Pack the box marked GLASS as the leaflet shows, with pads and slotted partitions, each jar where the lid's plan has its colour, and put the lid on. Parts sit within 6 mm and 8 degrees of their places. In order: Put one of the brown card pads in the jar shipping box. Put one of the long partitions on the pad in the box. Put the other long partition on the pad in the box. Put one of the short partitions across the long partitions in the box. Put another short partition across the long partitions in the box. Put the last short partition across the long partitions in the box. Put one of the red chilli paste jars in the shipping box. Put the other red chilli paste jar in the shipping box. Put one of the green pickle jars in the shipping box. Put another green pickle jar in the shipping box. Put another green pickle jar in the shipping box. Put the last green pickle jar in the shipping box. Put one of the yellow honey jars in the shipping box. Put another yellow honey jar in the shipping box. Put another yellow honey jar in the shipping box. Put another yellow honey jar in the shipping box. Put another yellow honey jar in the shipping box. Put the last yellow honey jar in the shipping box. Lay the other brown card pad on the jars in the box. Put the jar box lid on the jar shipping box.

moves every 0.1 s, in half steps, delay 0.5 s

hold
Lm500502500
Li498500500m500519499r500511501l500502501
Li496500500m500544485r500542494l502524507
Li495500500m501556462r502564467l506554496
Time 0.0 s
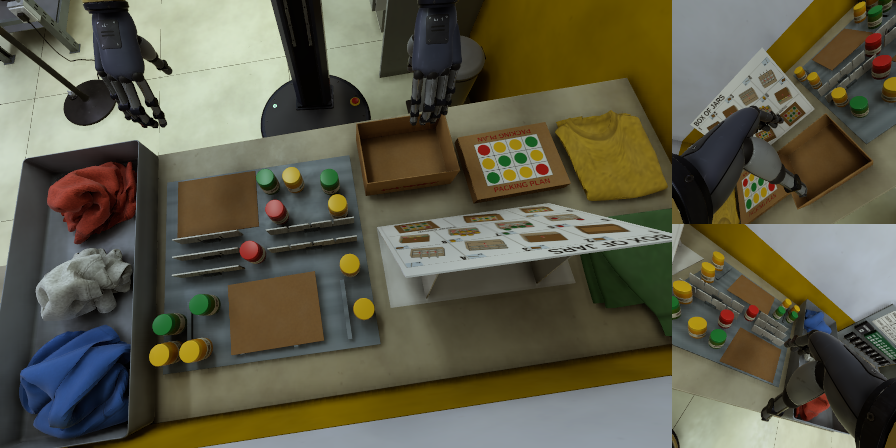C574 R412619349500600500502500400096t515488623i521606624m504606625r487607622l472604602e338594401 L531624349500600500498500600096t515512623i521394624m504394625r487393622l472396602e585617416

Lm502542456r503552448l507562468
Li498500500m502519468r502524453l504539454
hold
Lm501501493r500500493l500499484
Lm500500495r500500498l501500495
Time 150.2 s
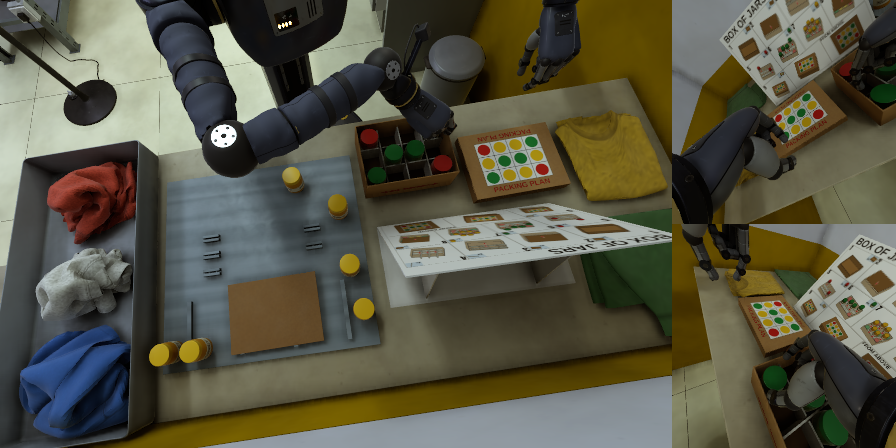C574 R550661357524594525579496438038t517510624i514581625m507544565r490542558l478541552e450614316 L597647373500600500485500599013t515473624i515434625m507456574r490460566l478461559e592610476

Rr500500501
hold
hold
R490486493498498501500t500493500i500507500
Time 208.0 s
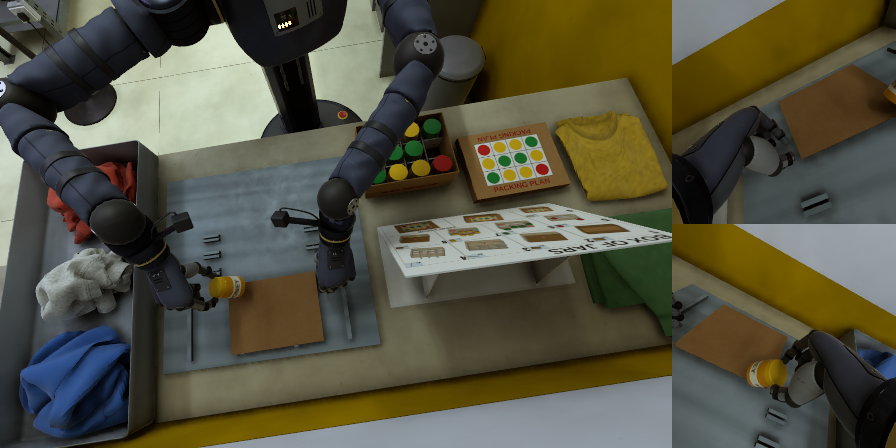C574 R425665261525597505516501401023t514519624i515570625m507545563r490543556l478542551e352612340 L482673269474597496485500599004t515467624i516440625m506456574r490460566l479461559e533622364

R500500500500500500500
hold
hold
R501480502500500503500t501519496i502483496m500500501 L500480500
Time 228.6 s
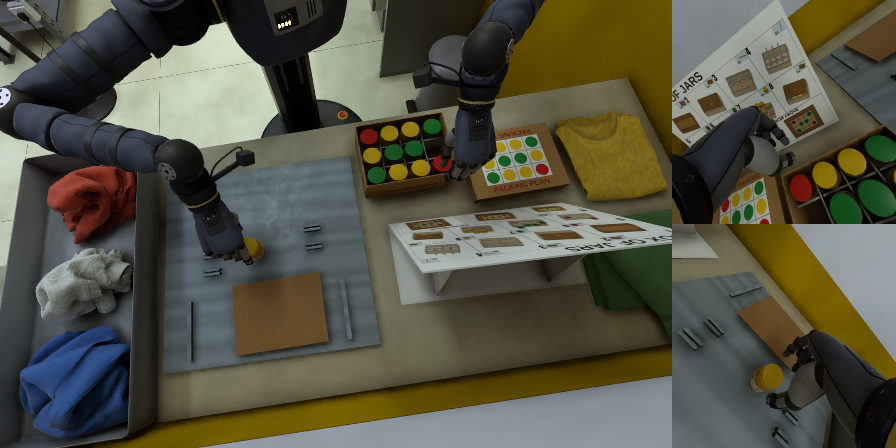C574 R442661285500600497538497407044t515506625i515586626m506543574r490540566l479539560e355611336 L557649323491600499485500599004t515467624i516440625m506456575r490460566l479461559e594607418

L598496534501500494500e505496548
L599496535e503494539
L598496534501500494500e502500538
L591498531e501502526
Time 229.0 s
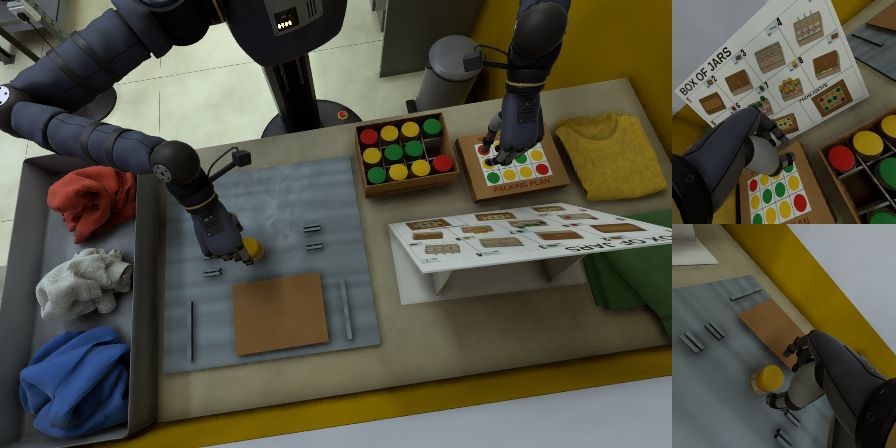C574 R442661285501600497538497407044t515506625i515586626m506543574r490540566l479539560e355611336 L577648330494600499485500599004t515467624i516440625m506456574r490460566l479461559e598609431

L581498528500500497500
L561496520500500497500
L541498513500500497500
L519500506500500497500
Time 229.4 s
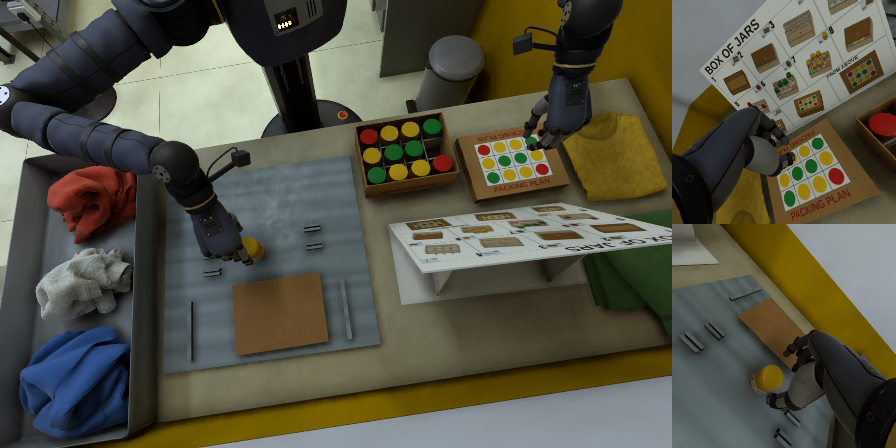C574 R442660285501600497538497407044t515506625i515586626m506543574r490540566l479539560e355611336 L601647338498600500485500599004t515467624i516440625m506456574r490460566l479461559e599608441

hold
hold
hold
L500498500
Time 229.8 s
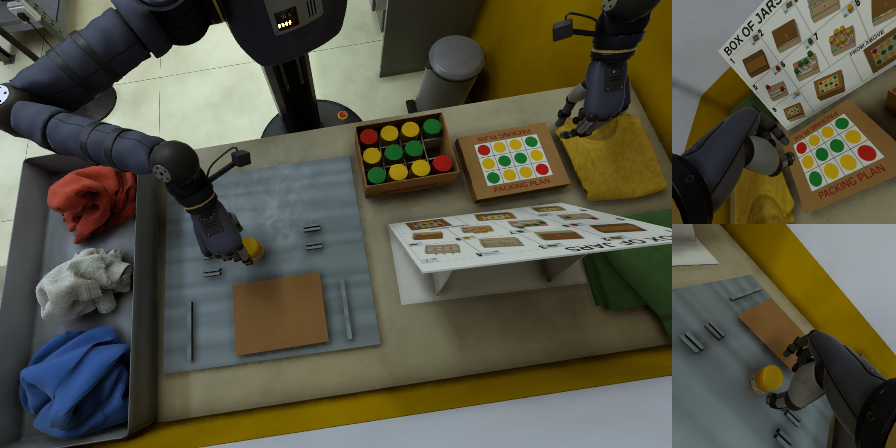C574 R442661285501600497538497407044t515506625i515586626m506543574r490540566l479539560e355611336 L613647342499600500485500599004t515467624i516440625m506456574r490460566l479461559e599609444

hold
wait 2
R500516503t500507500i499494500
R500530503t500510500i499490500
R498532501t500510500i500490500
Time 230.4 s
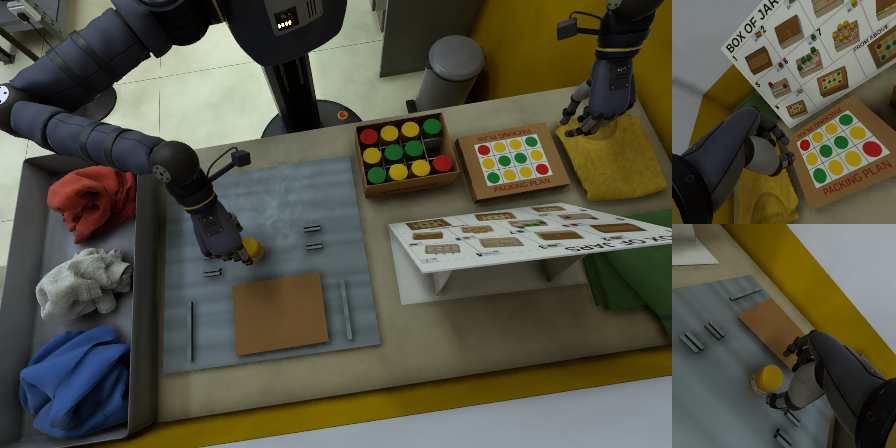C574 R442661285501600497538497407044t515506625i515586626m506543574r490540566l479539560e355611336 L613647342500600500485500599004t515467624i516440625m506456574r490460566l479461559e599609444

R498526501500498500500t500509500i500489500
R498516501t500509500
Rt500504500i500496500
Rt501501499i501494498
Rt501506498i502488497m500500497r500500497l500500498
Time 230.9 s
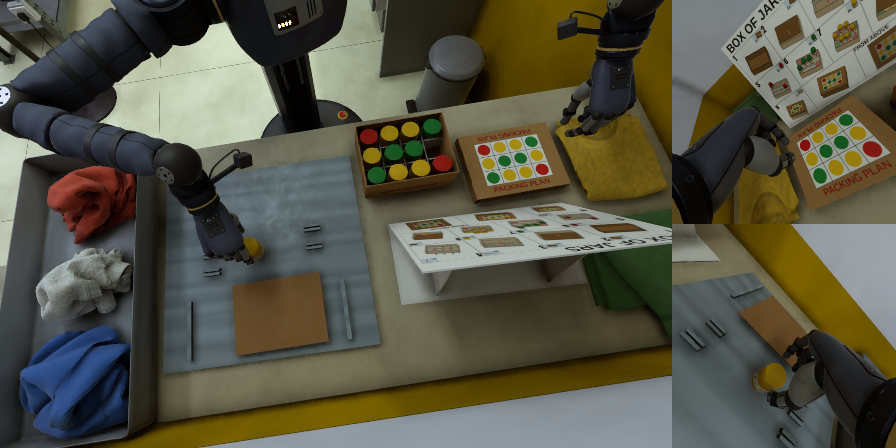C574 R442665286501600497538497407031t515515625i515578626m506543574r490540566l479539560e355612337 L613647342500600500485500599004t515467624i516440625m506456574r490460566l479461559e599609444

Rt501511497i502484496
Rt501513498i501487498m500500497l501500497
Rt501515498i501487498m500500497r500500497l501500497
Rm500500497
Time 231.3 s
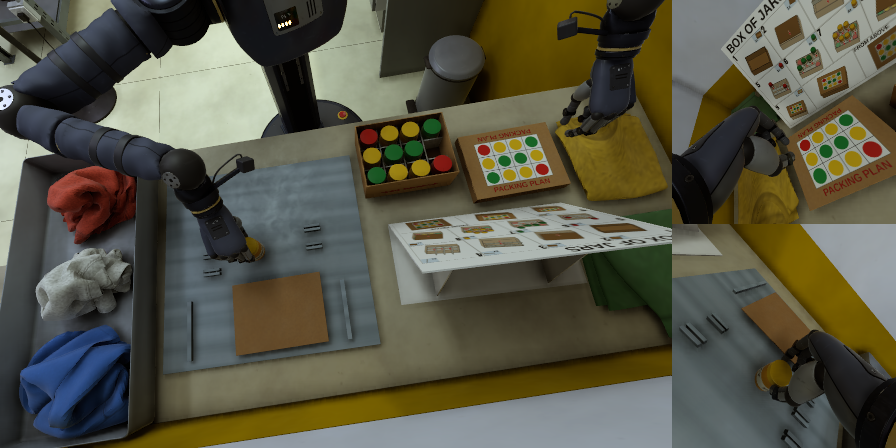C574 R442667286501600497539497408025t515519625i515574626m506543574r490540566l479539560e355612337 L613647342500600500485500599004t515467624i516440625m506456574r490460566l479461559e599609444

R500496500i502486497m500500497r500500497l500500498
R500478500m500500497r499500497l500500498
R503456500500498500500
R511432505500494500500t501512498i501487497m500500497r500501497l500501498
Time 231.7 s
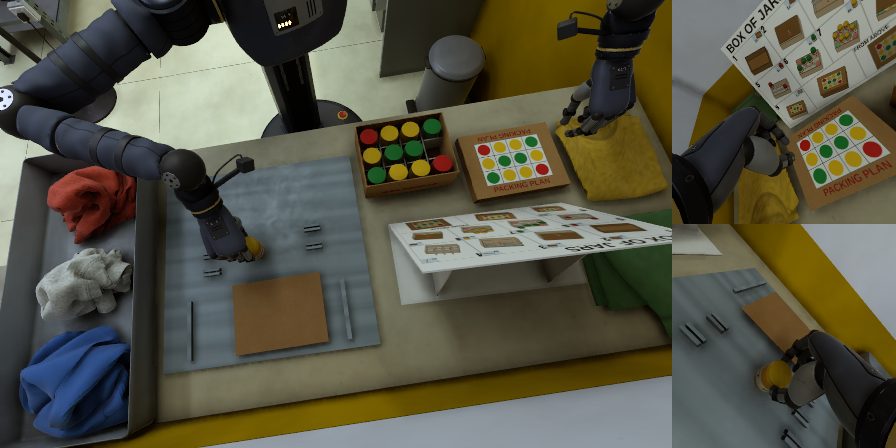C574 R441667286501600497539497408024t515518624i515571625m506543570r491540562l479539556e355613337 L613647342500600500485500599004t515467624i516440625m506456574r490460566l479461559e599609444

R523416511500494500500t501513498i501486497m500500497r500501498l500501498
R545422525500492500500t501514498
R565438537500492500500m500501498r499501499l500501499
R582462542500492500500l500501499e557484449
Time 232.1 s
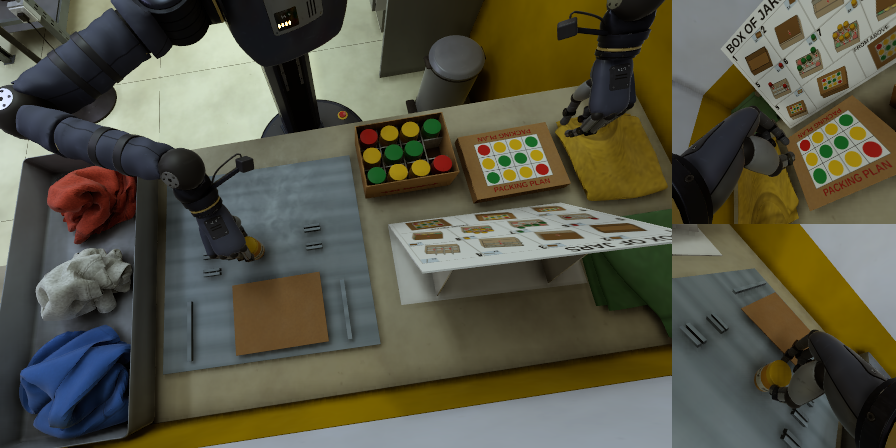C574 R442663286501600497539497408024t515519624i515571626m506543567r490540559l479539554e355612337 L613647342500600500485500599004t515467624i516440625m506456574r490460566l479461559e599609444

R591484548500492500500e571482445
R592496550500494500500t501514497m500501499r500502499
R592498550500494500500
R592498550500494500500
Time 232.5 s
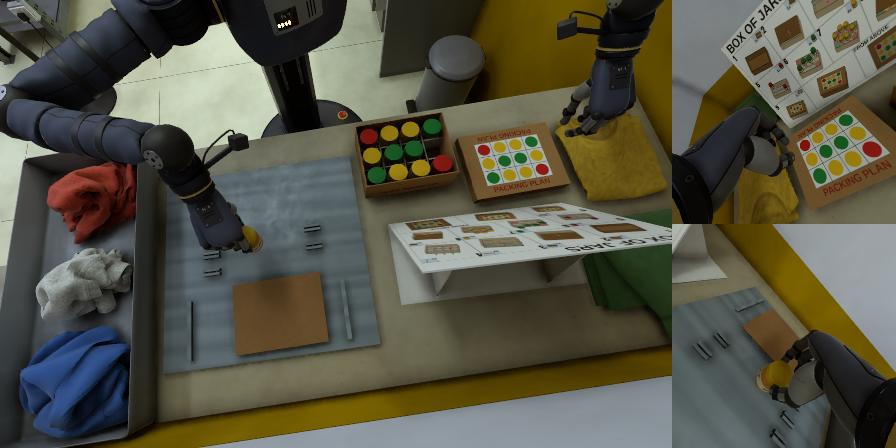C574 R451647291501600497544497410024t515519624i514571625m506544564r490541557l479541552e360609331 L613647342500600500485500599004t515467624i516440625m506456574r490460566l479461559e599609444

R592500550500494500500
R593500552500492500500
R592500550500492500500e602492471
R592500550502494499500e604484480
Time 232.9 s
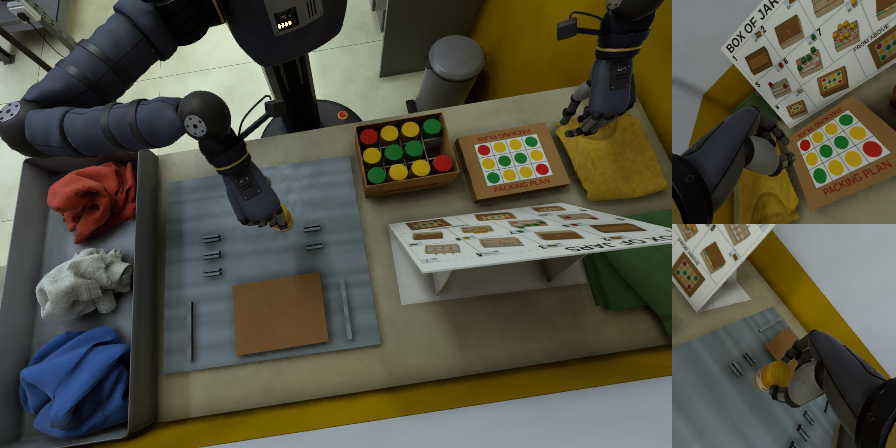C574 R471645301501600497549497413025t515519624i514571625m506545562r490543556l478541551e377607319 L613647342500600500485500599004t515467624i516440625m506456574r490460566l479461559e599609444

R590500551502494499500
R590498551499494498500
R592498550499494498500
R592500550500494500500
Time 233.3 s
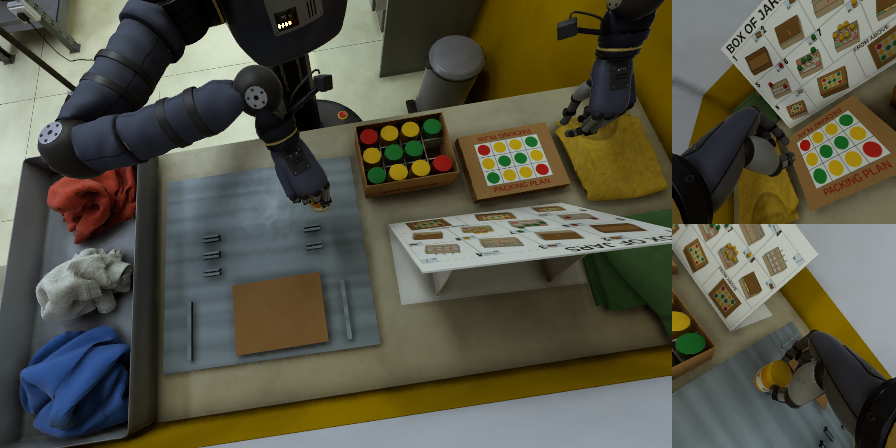C574 R491645312501600497553497415025t515519624i514571625m506545562r490543556l478541551e399605311 L613647342500600500485500599004t515467624i516440625m506456574r490460566l479461559e599609444

R590500551500494500500e599492515
R590498551499494498500e598488524
R592498550499492498500
R592498550500492500500
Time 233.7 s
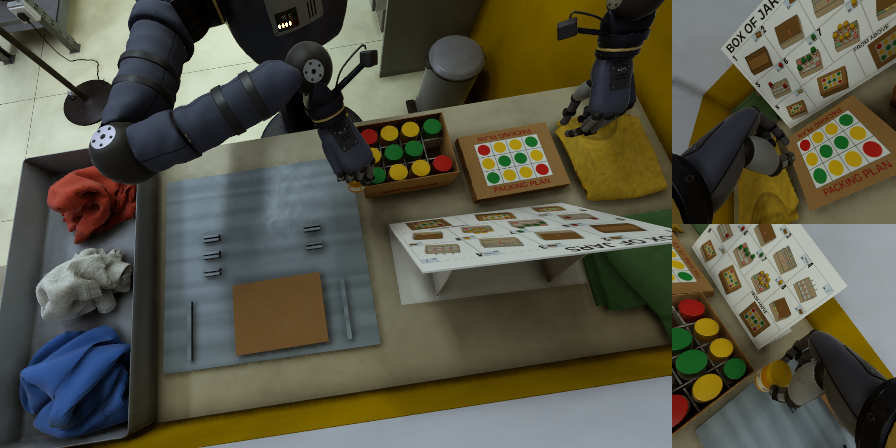C574 R508645321501600497556497417025t515519624i514571625m506545562r490543556l478541551e423604310 L613647342500600500485500599004t515467624i516440625m506456574r490460566l479461559e599609444

R589500549502494499500 L500500500
R582500547500494497500
R572500542499494498500e565494540
R549508527
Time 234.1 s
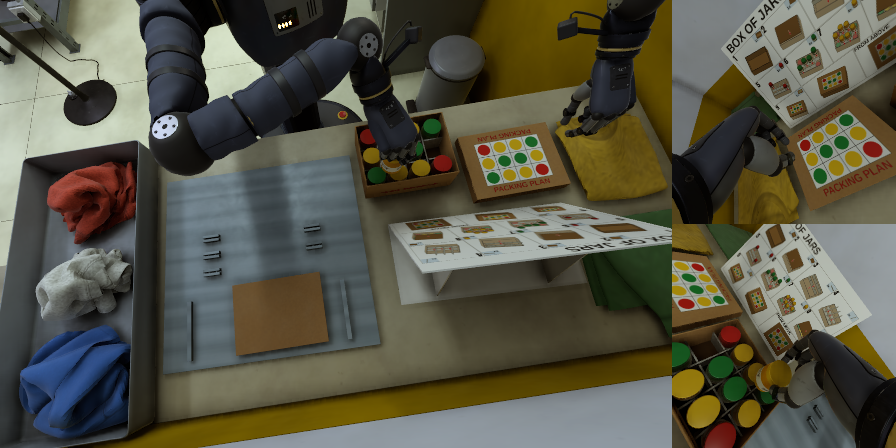C574 R529645332501600497560497420025t515519624i514571625m506545562r490543556l478541551e445602314 L613647342500600500485500599004t515467624i516440625m506456574r490460566l479461559e599609444

R525518514t500514498i503485497
R508516504
hold
hold
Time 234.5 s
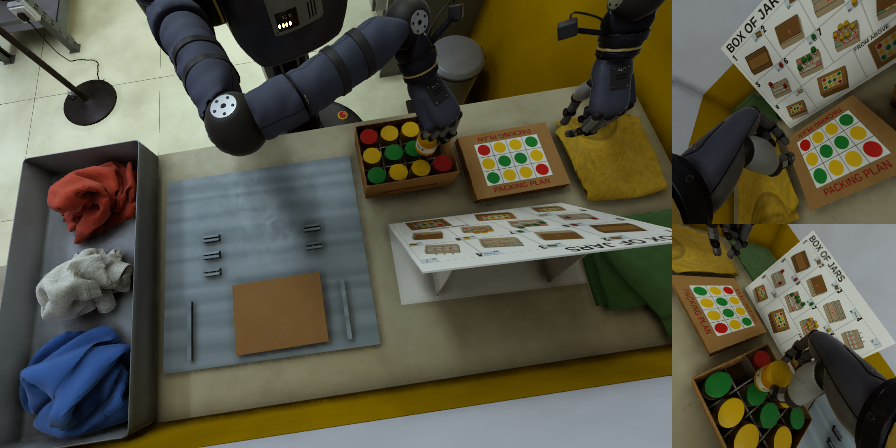C574 R549646344501600498565498424025t515519624i514571625m506545562r490543556l478541551e462602323 L613647342500600500485500599004t515467624i516440625m506456574r490460566l479461559e599609444

hold
hold
hold
hold
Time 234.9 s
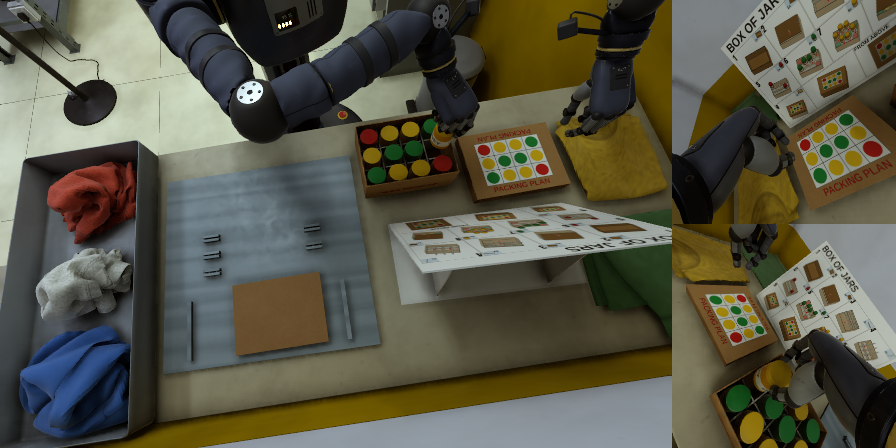C574 R553648345501600497565497424025t514518624i516571626m506545562r490543556l478541551e465604325 L613647342500600500485500599004t515467624i516440625m506456574r490460566l479461559e599609444

R498516501502500499500
R498536501
R500552500
R500556500t502515497i500487496
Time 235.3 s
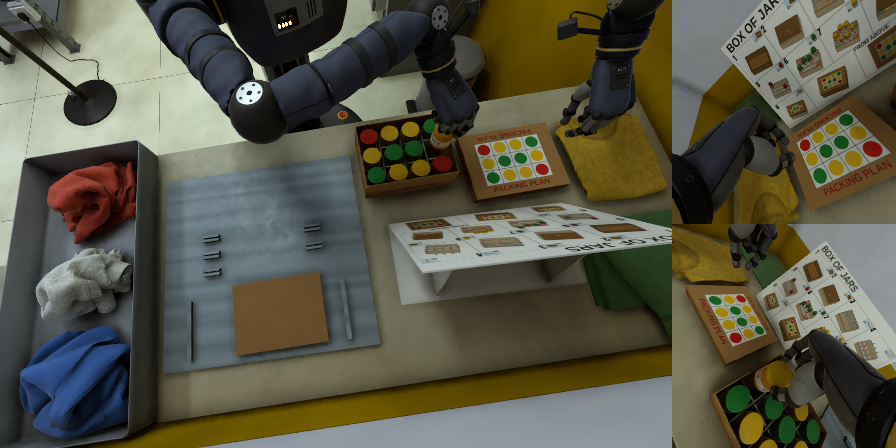C574 R553648345502600497565497424025t514518624i516571626m506545562r490543556l478541551e465604325 L613647342500600500485500599004t515467624i516440625m506456574r490460566l479461559e599609444

R498552501
R498542501
R500532500
R500526500
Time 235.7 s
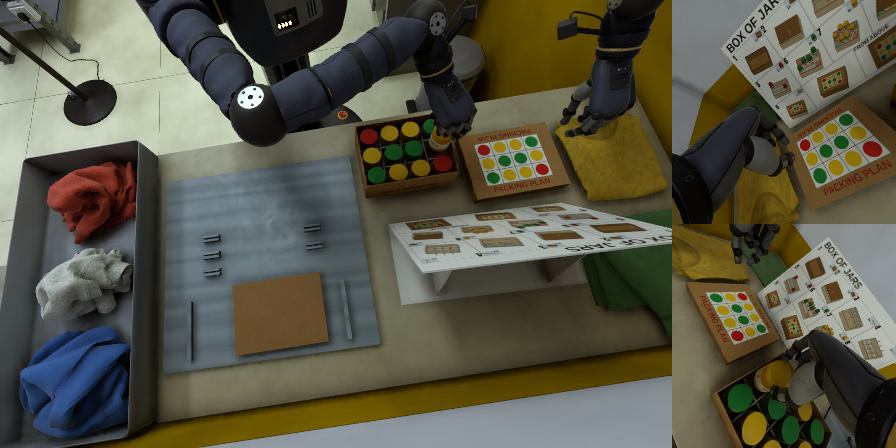C574 R553654346502600498565497424025t514518624i516571626m506545562r490543556l478541551e465608325 L613647342500600500485500599004t515467624i516440625m506456574r490460566l479461559e599609444

R500516500
hold
hold
hold
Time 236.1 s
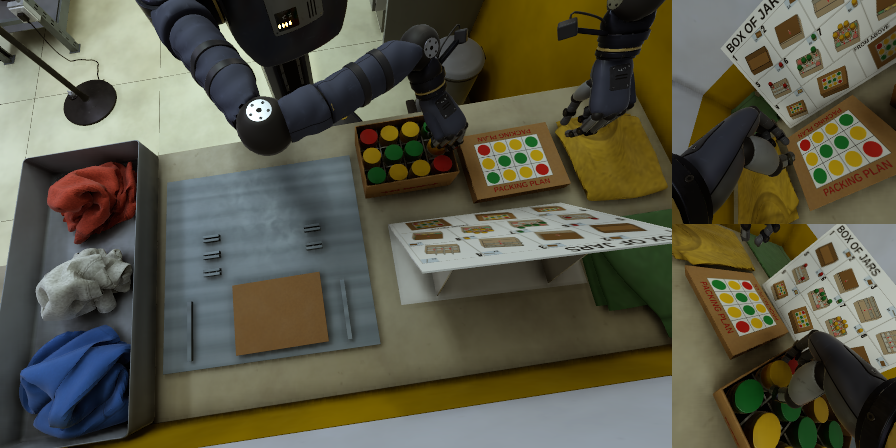C574 R553664346502600498565497424025t515519624i514571625m506545562r490543556l478541551e465614325 L613647342500600500485500599004t515467624i516440625m506456574r490460566l479461559e599609444

hold
R500500500t500507499i501493499
R500504500t500501500i500499500
Rt500499500i500502500
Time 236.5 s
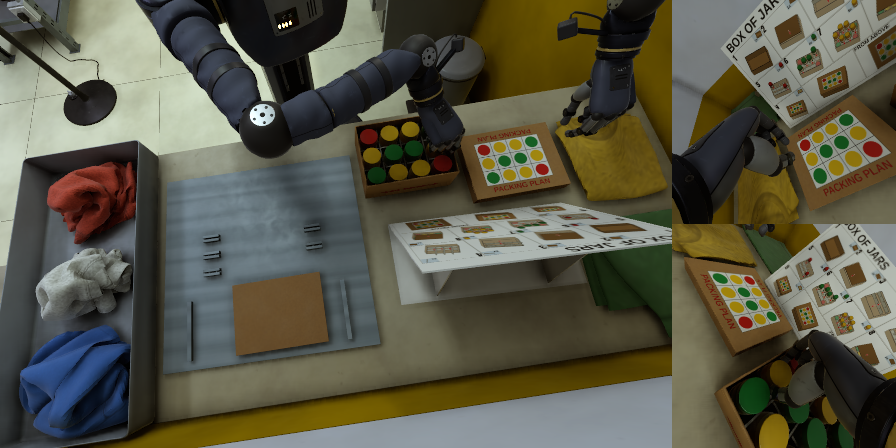C574 R553667346502600498565497424025t515519624i514571625m506545562r490543556l478541551e465615325 L613647342500600500485500599004t515467624i516440625m506456574r490460566l479461559e599609444

R498500501t500497500i500503500
R498488501t500496500i500504500
R500474500t500492500i500509500m500499503r500499502l500499501
R500462500t500490500i500513500m500499506r500497503l500499504
R499458498t501493500i501510500r500499505l500499503
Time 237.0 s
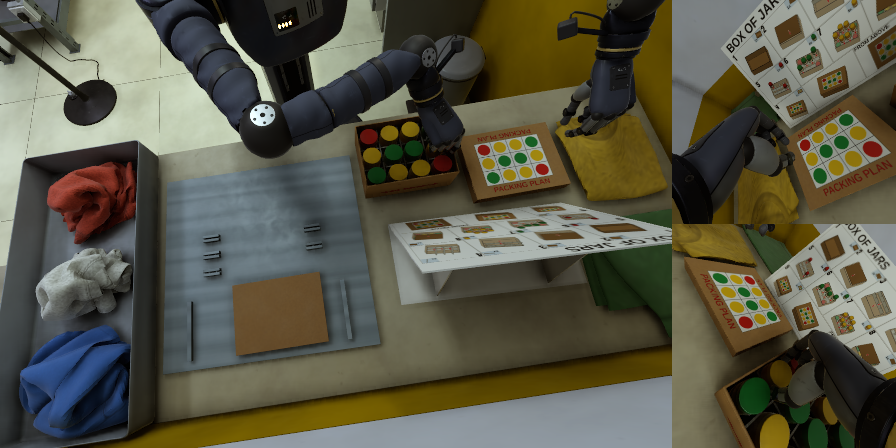C574 R553668346502600498565497424027t515517624i514573625m506545562r490543556l478541551e465615325 L613647342500600500485500599004t515467624i516440625m506456574r490460566l479461559e599609444

R499464498m500500506r500499503l501499506
R498476501m500500506r500501505l501499504
R500486500r500499505l501499504
R500494500m500500503r500499505
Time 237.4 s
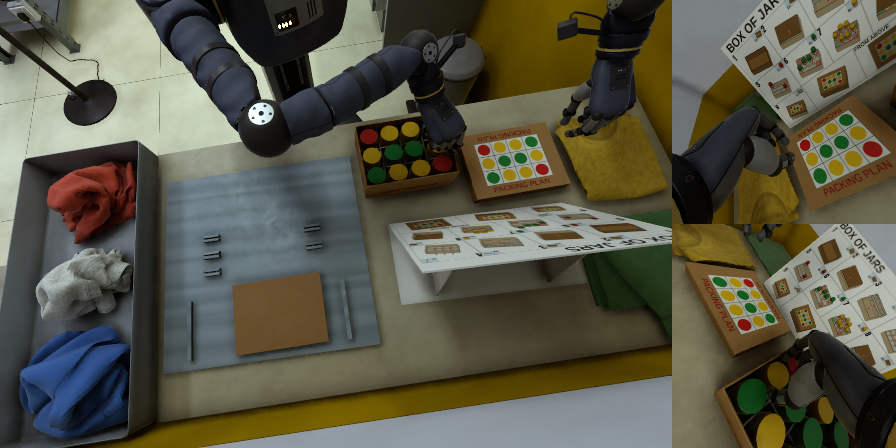C574 R553663346502600498565497424038t514510624i514582625m506544565r490542557l478541552e465613325 L613647342500600500485500599004t515467624i516440625m506456574r490460566l479461559e599609444

Rm500500502
Rl500500501
hold
hold
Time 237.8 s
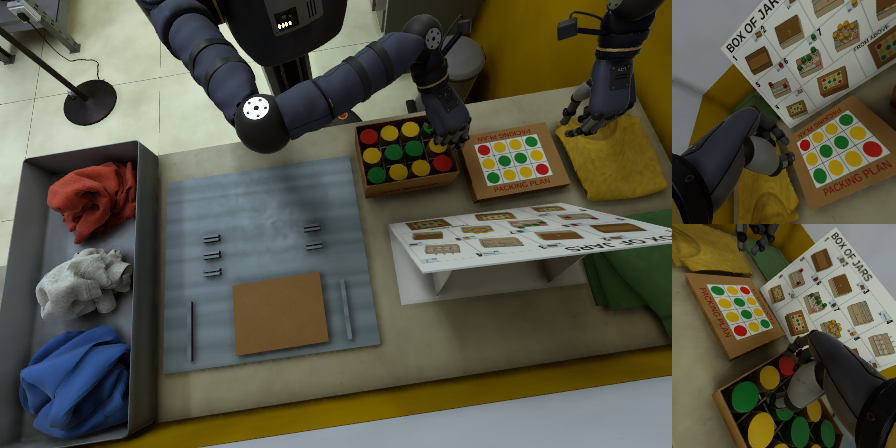C574 R553657346502600498565497424044t516507624i515587625m506544572r490541563l479539558e465610325 L613647342500600500485500599004t515467624i516440625m506456574r490460566l479461559e599609444

R481500487502502499500t499508500i500491500 L478500493
R459500473500504497500t499512500i500488500 L452500485500500503500
R437500456502508496500i500488500 L424498473
R421500444502510496500t500510500i500488500 L410498466499500506500e499494474
R410500439502510496500t500509500i500488500 L400500463499500506500e498488470
R407500438503512498500t500509500i500488500e399502461 L396500464499500506500
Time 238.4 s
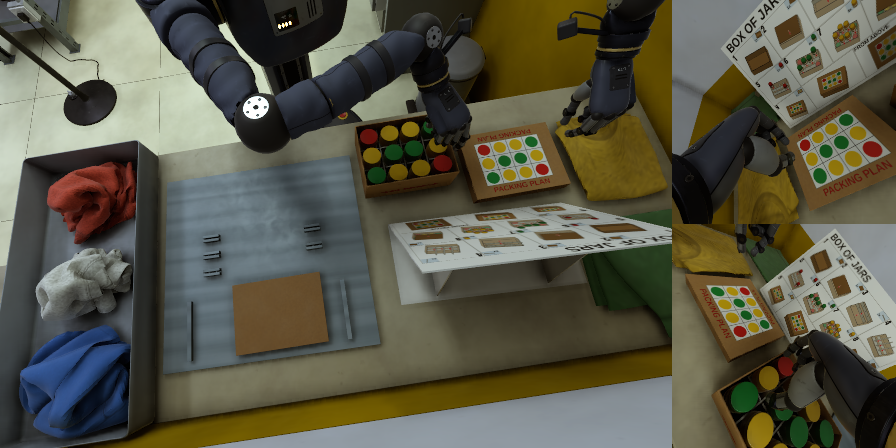C574 R552657345502600498565497424044t516507624i515587625m506544574r490540566l478539560e463610324 L613647342500600500485500599004t515467624i516440625m506456574r490460566l479461559e599609444

R409500437505512497500t500510500i500495500e394500468 L394498465499500506500
R409500437504512495500t500509500i500495500e392500476 L396498464499500506500
R409502437502512496500t501503499i501495499m500500499r500500499l500500499 L396502464499500506500
R409498437502512496500t500502500i500497500m500499500r500500499l501500500 L395500462499500506500
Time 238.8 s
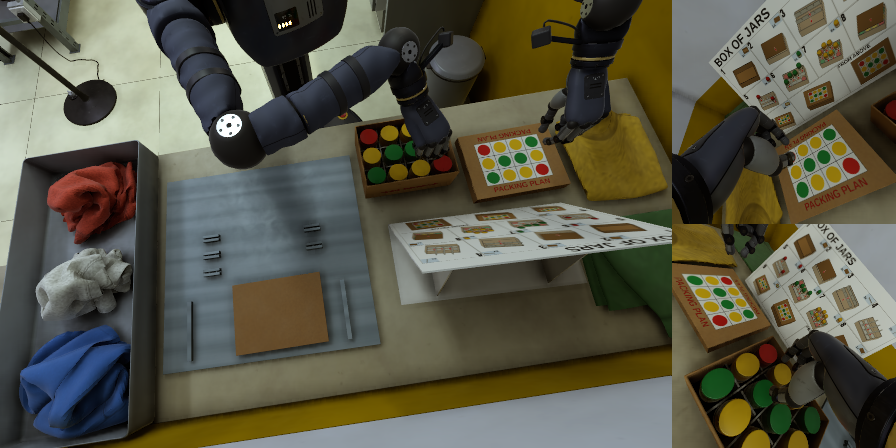C574 R538657335505600499560496420023t515520624i515571625m506544574r490540566l478539560e446612315 L596647336497600500485500599004t515467624i516440625m506456574r490460566l479461559e598608438

R409500437503510498500t501503499i501497499 L396500464499500506500
R409500437503510498500t501509498i501493498m500500498r500500498l501500499e391500509 L396498464499500506500
R407502438504512495500t500501500i500499500m500501500r500500501l500500501e392498518 L396500464499500506500
R407502438504512495500t500503499i500496499m500500499r500500499l500500499e393500525 L395500462499500506500
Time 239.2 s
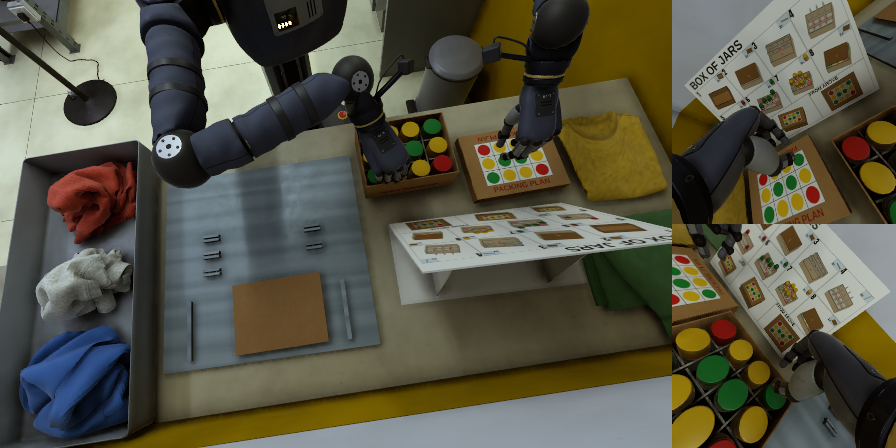C574 R518657322509600501552496415007t515531625i515563626m506544574r490540566l478539560e423613309 L573647328493600499485500599004t515467624i516440625m506456574r490460566l479461559e597607428

R409500437502512496500t499496501i499504501m500500501r500500501l500500501e399498530 L396502461499500506500
R408498436502512496500t499498501i499504501m500500501 L398502457499500506500
R409500437504512495500 L402504452499500506500
R409500437504512495500 L405506445499500506500e443500423
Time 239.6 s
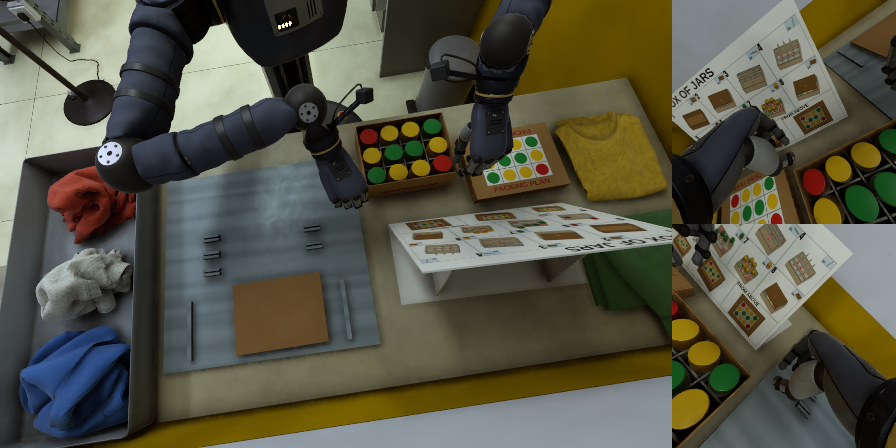C574 R498657308512599502545497411000t516536623i516556624m506543573r490540565l479539559e399613311 L550647320489599498485500599004t515467624i516440625m506456574r490460566l479461559e592606412

R409500437502510496500 L412512435499500506500e439502428
R409500437502510496500 L417516429497500507500e434510432
R409502437502512496500 L426520423497500507500e425512433
R409500437502512496500e450498543 L432522418498500504500
